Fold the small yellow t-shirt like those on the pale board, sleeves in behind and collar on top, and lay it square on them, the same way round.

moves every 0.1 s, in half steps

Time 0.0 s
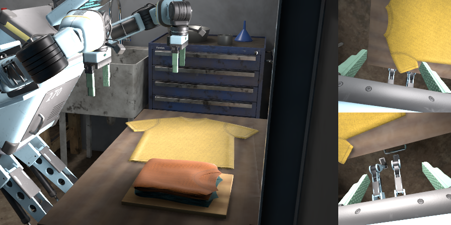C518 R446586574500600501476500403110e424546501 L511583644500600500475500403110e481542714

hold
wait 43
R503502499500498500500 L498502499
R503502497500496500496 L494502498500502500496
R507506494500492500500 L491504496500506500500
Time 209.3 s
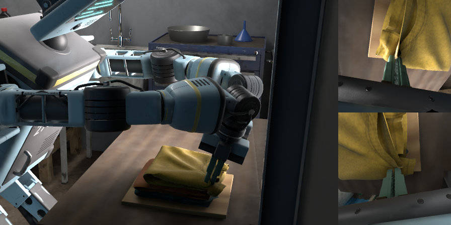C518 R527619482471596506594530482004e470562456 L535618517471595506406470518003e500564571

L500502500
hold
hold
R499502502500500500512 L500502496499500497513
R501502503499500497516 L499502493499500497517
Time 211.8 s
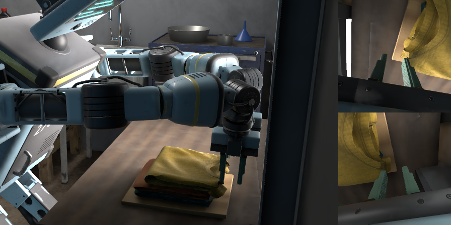C518 R540616479496600501598504481032e469559455 L548615513496600501402496519032e499561570

R492462503499500493500 L492462503498500490500
R482462506499500491504e480460470 L483460504498500490504e509460541
R472462505498500490500 L473462506499500493500
R464464508497500492500 L463464510499500493500
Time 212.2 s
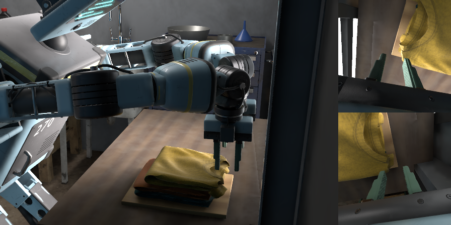C518 R537607480503600499598497481036e465551448 L545607514503600500402503519036e501554579

R456468512499500491500 L455468513498500490500
R448474515499500491500 L451474514497500492500
R444478515499500493500 L444478513499500493503
R444482515500500496503e470476468 L444482513501500494500e497470538
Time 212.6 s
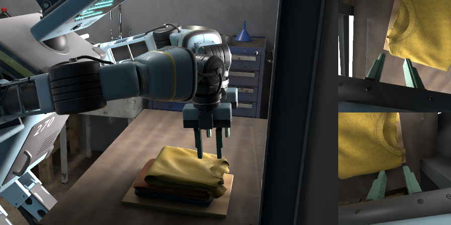C518 R526601483510599498598490481036e458546439 L534601517510599498402510519039e502547590

R449488513500500496500e472478473 L447488512500500496500e497476532
R454492511500500496500 L453492513499500497500e497480527
R463496510 L463496510499500497500
R470496509500500500500 L471496507
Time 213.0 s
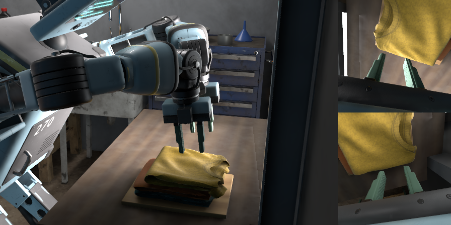C518 R516599485513599498597486481039e453542433 L524599519514599497403514519039e502542596

R480500507 L481498505
R490500502500500500500 L489500504
R496500500
L498500499
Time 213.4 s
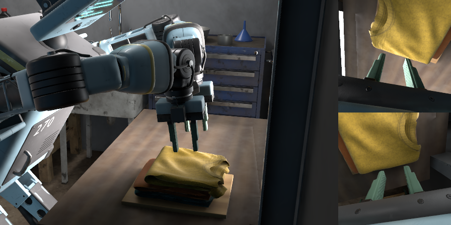C518 R513599486513599497597486481039e452542432 L521598520514599497403514519039e502541598

hold
hold
R497500501498500499500 L497500501
R492500503499500497500 L490500502499500497500
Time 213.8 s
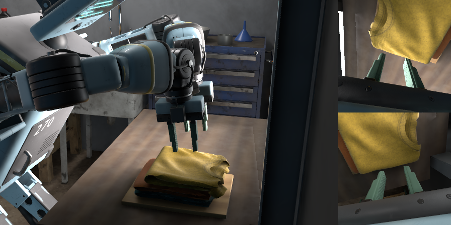C518 R513599486514599497597486481039e452542432 L521598520514599498403514519039e502541598

R482500506501500494500 L483500504498500495500
R475502507499500491500 L476502505497500492497
R470506509498500490500 L469506506496500489500
R465508511498500488497 L463510506496500489500
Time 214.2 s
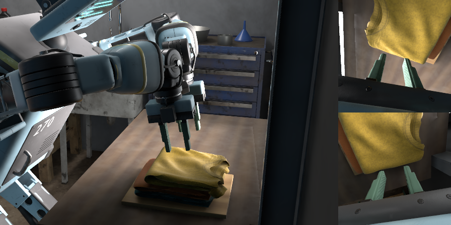C518 R508599488520598496596480481039e449541429 L515599521520598495404520519036e501540601

R462510512500500489500e480490485 L463510506496500489500
R465510511500500489500 L465512507496500489500
R467512510500500489500 L467512506498500490500e494486504
R469514511499500491500 L469514506498500490497
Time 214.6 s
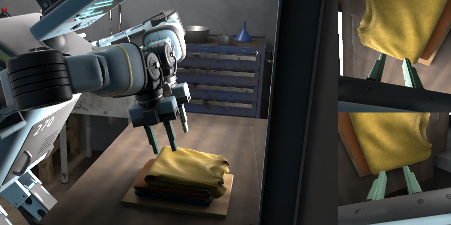C518 R500602490528596496594471481036e445540426 L507602522528596493406529518036e500538602

R473514508499500491500 L471514503497500492500
R475516509499500491497 L474516504497500492500
R475518507499500491500 L476518505497500492500
R477520508499500493500 L477520503497500492500
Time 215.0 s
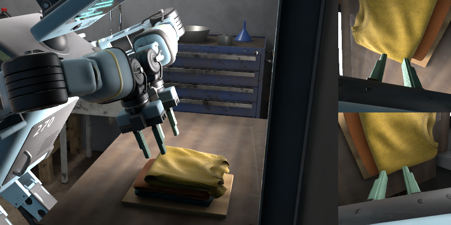C518 R494605492535593495591464481033e444540425 L501605523534594490408535517033e500537602

R480522507499500493500 L478522501499500493500
R481524505501500494500 L480524502499500493500
R483524504500500496500 L484524502498500495497
R488522503500500496497e505502504 L488522502499500497500
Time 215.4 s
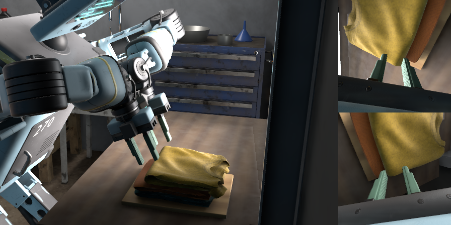C518 R490610493540592495590460481033e444542424 L497610523539591489410540516030e500538599

R491522505 L490522502499500497500
R494520504501500498500 L493520501
R496518500499500497500 L496518500
R497514501 L496514500501500498500e501500494
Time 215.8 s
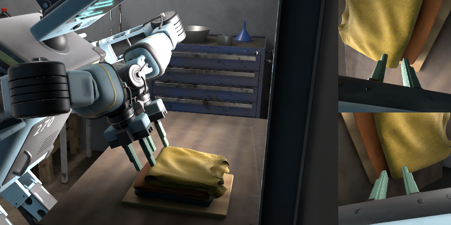C518 R488615493542591495589458481030e446544425 L496615524540591489410542516030e501540598

R497508501 L497510501e499498493
R498504499 L500504500e499498497
R500502500
hold
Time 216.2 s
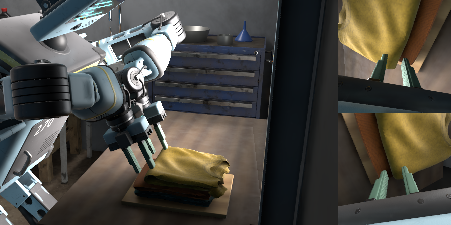C518 R488616494542590494589458481030e446544425 L495616524541591489411542516030e501539597

L500500500
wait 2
R500504500 L500502500
R500506500501500498497 L501506498498500499497
R500508500502500496500 L501508498499500497500
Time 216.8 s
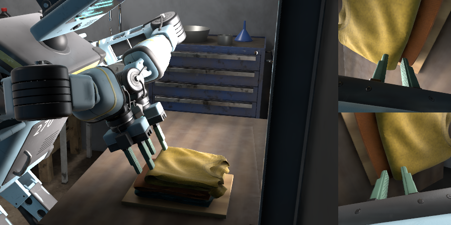C518 R488617494543590495588457481027e446545425 L495617524541590488411543516027e501540597

R501508498 L500508500499500497500
R501508498499500497500 L502510501499500497500
R503508499500500496500 L503510499500500496500
R504510500 L503510499
